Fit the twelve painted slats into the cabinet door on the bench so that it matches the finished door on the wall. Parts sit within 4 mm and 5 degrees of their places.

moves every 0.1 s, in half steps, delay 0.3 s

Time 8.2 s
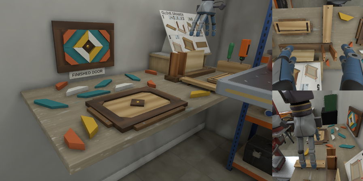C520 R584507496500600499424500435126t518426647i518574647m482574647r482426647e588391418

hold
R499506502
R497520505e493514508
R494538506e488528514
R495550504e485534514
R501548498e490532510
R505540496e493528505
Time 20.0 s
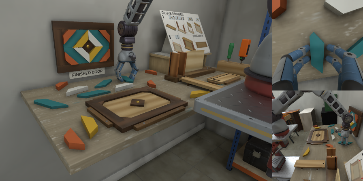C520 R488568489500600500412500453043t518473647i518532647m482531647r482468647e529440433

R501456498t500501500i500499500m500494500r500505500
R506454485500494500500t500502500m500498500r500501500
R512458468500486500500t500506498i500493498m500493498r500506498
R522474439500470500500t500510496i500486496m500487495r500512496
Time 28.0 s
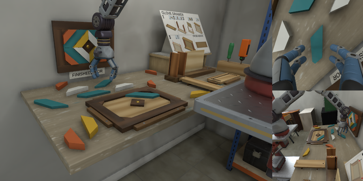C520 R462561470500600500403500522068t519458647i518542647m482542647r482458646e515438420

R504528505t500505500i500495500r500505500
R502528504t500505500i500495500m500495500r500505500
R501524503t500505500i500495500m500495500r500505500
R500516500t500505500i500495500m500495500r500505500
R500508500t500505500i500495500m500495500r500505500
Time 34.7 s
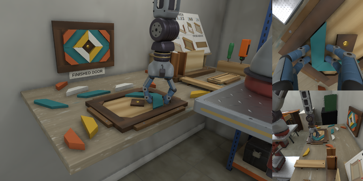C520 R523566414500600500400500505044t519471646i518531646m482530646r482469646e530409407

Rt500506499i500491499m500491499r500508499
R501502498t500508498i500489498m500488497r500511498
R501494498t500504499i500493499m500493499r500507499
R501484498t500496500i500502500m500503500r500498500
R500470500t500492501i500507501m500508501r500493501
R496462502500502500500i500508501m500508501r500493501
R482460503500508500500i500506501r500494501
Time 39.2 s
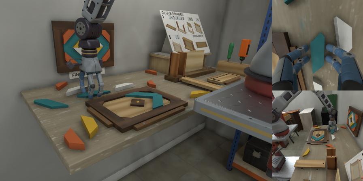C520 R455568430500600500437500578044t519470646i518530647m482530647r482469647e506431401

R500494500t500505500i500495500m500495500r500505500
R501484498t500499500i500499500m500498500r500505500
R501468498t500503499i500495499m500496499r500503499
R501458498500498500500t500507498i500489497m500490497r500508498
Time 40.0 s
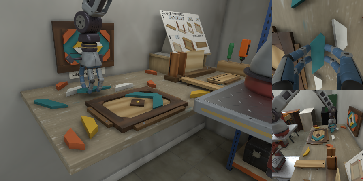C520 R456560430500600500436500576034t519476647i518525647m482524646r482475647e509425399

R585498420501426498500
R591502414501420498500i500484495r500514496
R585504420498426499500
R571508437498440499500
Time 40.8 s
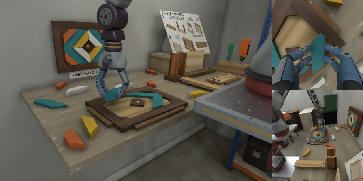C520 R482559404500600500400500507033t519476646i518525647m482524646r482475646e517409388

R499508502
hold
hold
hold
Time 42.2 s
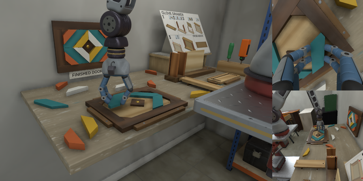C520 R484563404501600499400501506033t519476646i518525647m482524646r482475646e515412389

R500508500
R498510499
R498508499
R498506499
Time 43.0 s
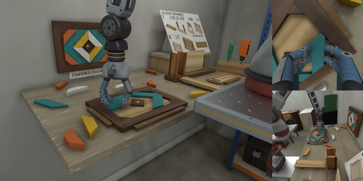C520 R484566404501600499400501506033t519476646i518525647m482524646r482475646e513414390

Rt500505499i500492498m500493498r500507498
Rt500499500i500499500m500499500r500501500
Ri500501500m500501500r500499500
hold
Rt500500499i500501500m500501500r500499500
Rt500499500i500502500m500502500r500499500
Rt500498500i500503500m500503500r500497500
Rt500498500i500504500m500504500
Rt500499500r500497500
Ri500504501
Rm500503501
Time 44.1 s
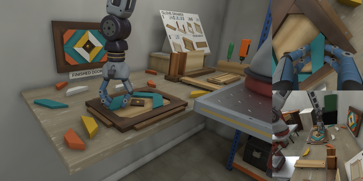C520 R484566404501600499400501506039t519472646i518527646m482527646r482472646e513414390

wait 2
R500494500t500496500i500507500m500507500r500496500
R500484500t500492500i500512500m500512500r500493500
R498470499t500489500i500512500m500512500r500490500
R496460500498498499500t500490500i500509500m500509500r500490500
R479460500500490500500t500493500
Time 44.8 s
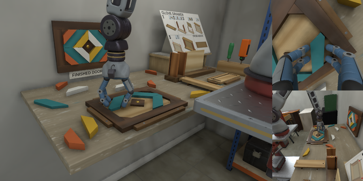C520 R484565404501600499400501506046t519470646i518532647m482532646r482469646e513414390

R459468499500478500500i500502500m500502500
R426480497500458500500
R396490496499442502500
R376498495499430502500
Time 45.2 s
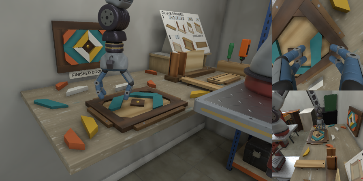C520 R481558404501600499400501502067t519459646i518542647m482542646r482459646e517409388

R369500496502426501500
R364500496502424501500
R365502494501424503500
R371506495499426502500
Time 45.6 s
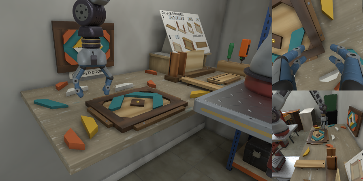C520 R460556403501600499408500461068t519458646i518542647m482542646r482458646e511414385

R382510497501432503500
R407514497501448503500
R437516498501464503500
R468518500502482501500
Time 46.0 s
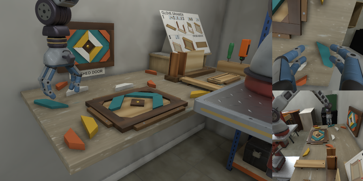C520 R431557403501600500444500417068t519458646i518542647m482542646r482458646e498431382

R488516500
R498512499
R500506500499500502500
hold
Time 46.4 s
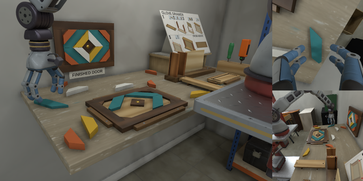C520 R422560402500600500458501409068t519458646i518542647m482542646r482458646e493438381

hold
hold
R497510505t500502500i500498500m500498500r500502500
R494520510t500505500i500495500m500495500r500505500
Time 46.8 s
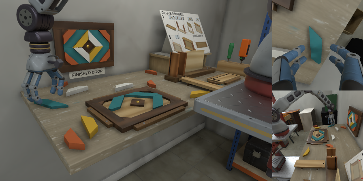C520 R422561402500600500458500409068t519458646i518542647m482542646r482458646e493439382

R493528512500502500500
R493526508t500505500i500495500m500495500r500505500
R495522504t500505500i500495500m500495500r500505500
R499516502t500505500i500495500m500495500r500505500
R500508500t500505500i500495500m500495500r500505500
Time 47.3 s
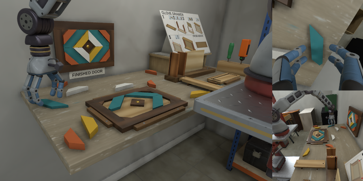C520 R422564404500600500458500409061t519462646i518539647m482539646r482461646e492442383

Rt500505500i500495500m500495500r500505500
R500502500t500504500i500495500m500495500r500505500
Rt500504500i500495500m500495500r500504500
Rt500505500i500495500m500495500r500504500
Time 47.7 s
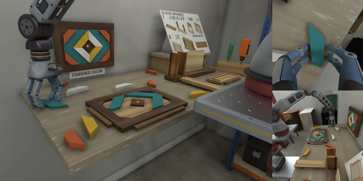C520 R421568404500600500458500409049t519468646i518533647m482533647r482467646e491445383

Ri500495500m500495500r500504500
R500492500t500504500i500495500m500495500r500504500
R500482500t500504500i500495500m500495500r500504500
R500468500t499500500i500499500m500499500r500500501
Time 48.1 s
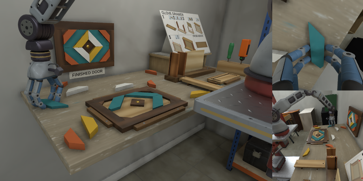C520 R421568404500600500458500409040t519473646i518529647m482528647r482471646e491445383

R503460499t500504499i500494498m500494498r500506499
R515458497501498498500t500508497i500488496m500488496r500512496
R531464495501496498500t500511496i500484495m500485495r500516495
R560474488500490500500
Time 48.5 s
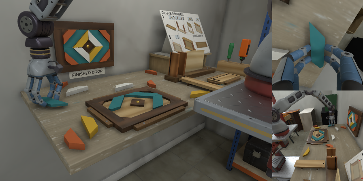C520 R421565404499600500458500409036t519475647i518526647m482525647r482473647e492443383

R588488484498486499500t500510497r500514496
R610496481498482499500
R620500479500482500500
R626500478500480500500
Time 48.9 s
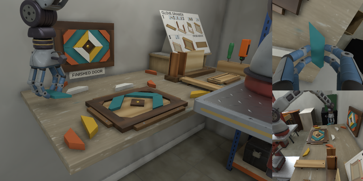C520 R427558403500600500460500408033t518476646i518525646m482524646r482475646e496433382

R627500476501480498500
R627500476499480497500
R627500476499480497500
R625502480501480498500
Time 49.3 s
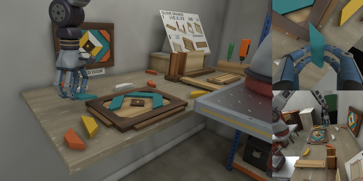C520 R450557399499600500472500404033t518476646i518525646m482524646r482475646e505419381

R621504478501482498500
R606506480500484500500
R586508483498486499500
R556510491
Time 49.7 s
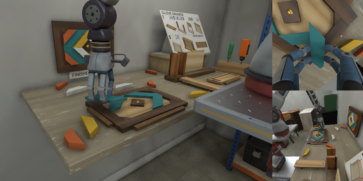C520 R479557394500600500488500401033t518476646i518525646m482524646r482475646e516407380

R531512495499496497500
R511512497501498498500
R503510499
hold
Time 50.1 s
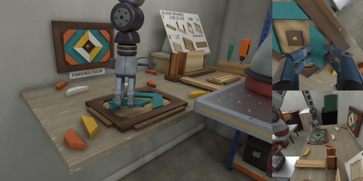C520 R494559391500600500496500400033t518476646i518525646m482524646r482475646e519405381

R499504502
hold
R500502500
hold
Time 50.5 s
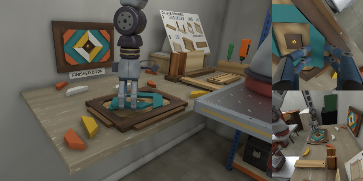C520 R495561391500600500497500400033t518476646i518525646m482524646r482475646e517406381

hold
R498506499499502502500
R496514500497506501500
R497516501
R497512501
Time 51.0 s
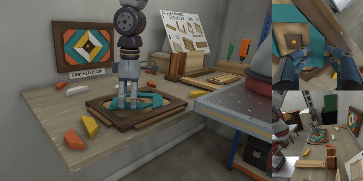C520 R495561390500600500496500400033t518476646i518525646m482524646r482475646e517407382

R500506500
R499504502
R501504503
R499508502
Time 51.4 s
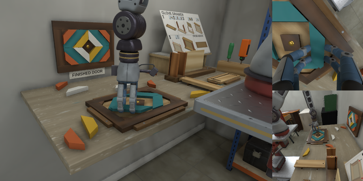C520 R495564390500600499494499400033t518476646i518525646m482524646r482475646e515409383

R500508500
R499508497
hold
R499504497
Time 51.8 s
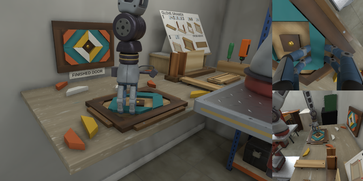C520 R495565391500600499494499400033t518476646i518525646m482524646r482475646e515410383

R500502500
hold
hold
Rt500507498i500489497m500489497r500511497
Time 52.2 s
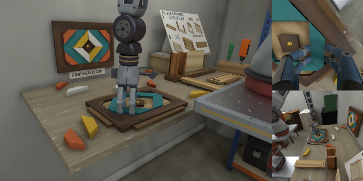C520 R495566390500600499494499400033t518476646i518525646m482524646r482475646e514411383

Rt500502499i500496499m500496499r500504499
Rt500499500i500501500m500501500r500499500
hold
Rt500499500i500501500m500501500r500499500
Ri500501500m500501500r500499500
Rt500498500i500502500m500502500r500498500
Rr500498500
Ri500503500r500498500
Rr500498500
hold
Rr500498501
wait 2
R500494500i500499500m500499500r500500501
R500484500t500504499i500493499m500493499r500506499
R500470500t500508498i500488497m500488497r500512497
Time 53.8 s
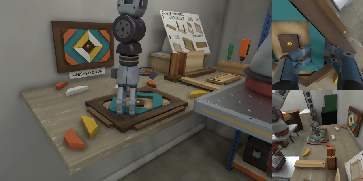C520 R494566390500600499494499400041t518472646i518529646m482528646r482472646e514411383

R498460496499502502500t500499501i500500501m500502501r500500501
R490460485499508502500r500496501
R479468469500516500500m500508502
R460480449501528498500
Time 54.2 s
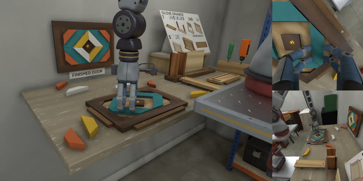C520 R494562390500600499494499400029t518477645i518522645m482520645r482478645e516408382

R446492430501538498500i500501500
R436498415500546500500
R431500407500550500500
R430500404500552500500
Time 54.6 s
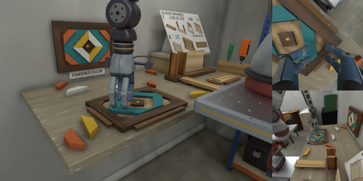C520 R489556383500600499480499402040t518472647i518528647m482528647r482472647e519404376

R429502406499552502500
R434504411499548502500
R439510418498544499500
R452514435498536499500
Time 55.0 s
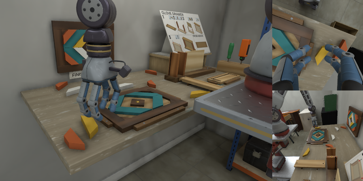C520 R475556365500600500448501415040t518472647i518528647m482528647r482472646e513406363

R468518456499524502500
R485518478499512502500
R493518492
hold
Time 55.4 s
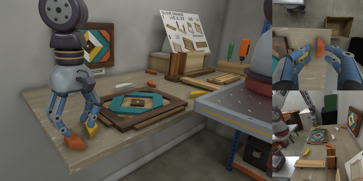C520 R464559349500600500425500433040t518472647i518528647m482528647r482472646e507412351

R500506500
hold
R500502500500502500500
hold
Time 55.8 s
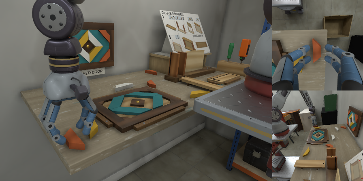C520 R463561348500600500424500435040t518472647i518528647m482528647r482472646e506414350

R499500502500500500500
hold
R500500500
hold
R499502502
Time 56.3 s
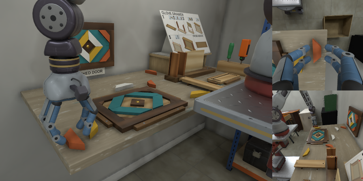C520 R463561348500600500424500435040t518472647i518528647m482528647r482472646e505414350

R494508506
R493510508500502500500
R493508508
R495508504
R496512502
R500514500
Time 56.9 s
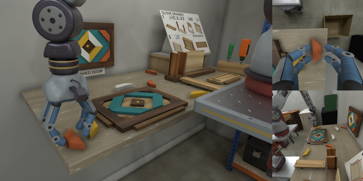C520 R462563349500600500424500435040t518472647i518528647m482528647r482472646e504415351

R500512500
R500510500
hold
hold
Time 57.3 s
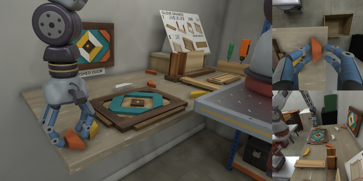C520 R461565350500600500423500436040t518472647i518528647m482528647r482472646e503417351

hold
Rt500504500i500496500m500496500r500503500
R501502498t500506500i500494500m500495500r500505500
Rm500495500
Rt500506500i500494500m500495500r500505500
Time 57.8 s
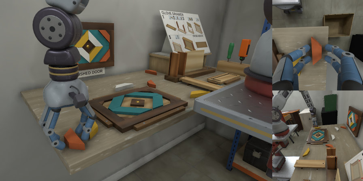C520 R461566350500600500423500436040t518472647i518528647m482528647r482472646e502418351

Rt500506500i500494500m500495500r500505500
R500498500t500506500i500494500m500495500r500505500
R500492500t500500499i500499500m500495500r500505500
R500482500t500503499i500496498m500497499r500502499
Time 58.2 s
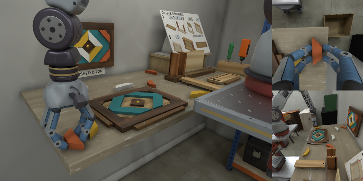C520 R461566350500600500423500436026t518479647i518521647m482522647r482478646e502418351

R500468500t500507497i500489496m500491497r500507497
R501458503t500512496i500484494m500486494r500513495
R510458510500494500500t500513496i500483494m500485494r500515495
R520464521500486500500
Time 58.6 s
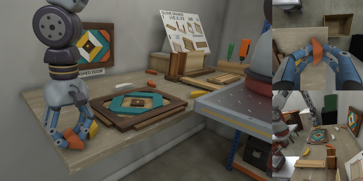C520 R461564350500600500423500436025t518480647i518521647m482520647r482479647e504415351

R539476541500470500500t500510496i500486495m500488496r500512496
R558488559500456500500t500508497i500488496m500491497r500509497
R574496575500446500500
R580500581501440498500t500510497i500487496m500489497r500511497
